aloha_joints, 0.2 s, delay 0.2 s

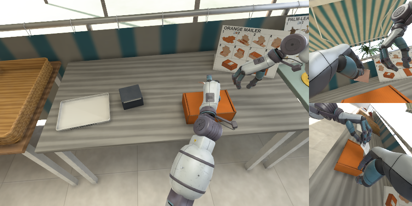R joints 77 45 -57 87 93 -70 -46, 750 -185 949, 1 0 -100, 21 98 1, 26, tips 21 35 153, 30 81 155, 6 81 154. L joints 27 11 -27 113 -29 -25 53, 731 -18 980, 78 -35 -52, -57 -5 -82, 0, tips 21 -50 153, 30 -65 155, 6 -76 154. Torso joints 504. Base. Camera 167 278 1590, 63 -1 -78, -7 -100 -4
[0.465, 0.192, -0.468, 1.978, -0.508, -0.442, 0.918, 0.00, 0.021, -0.050, 0.153, 0.030, -0.065, 0.155, 0.006, -0.076, 0.154, 1.338, 0.779, -0.995, 1.525, 1.617, -1.214, -0.810, 0.21, 0.021, 0.035, 0.153, 0.030, 0.081, 0.155, 0.006, 0.081, 0.154, 0.504, 0.000, 0.000, 0.000]

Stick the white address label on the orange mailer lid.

[0.464, 0.189, -0.466, 1.973, -0.510, -0.437, 0.919, 0.00, 0.022, -0.054, 0.152, 0.030, -0.062, 0.153, 0.006, -0.077, 0.154, 1.339, 0.779, -0.995, 1.525, 1.617, -1.214, -0.810, 0.21, 0.021, 0.035, 0.153, 0.030, 0.081, 0.155, 0.006, 0.081, 0.154, 0.504, 0.000, 0.000, 0.000]
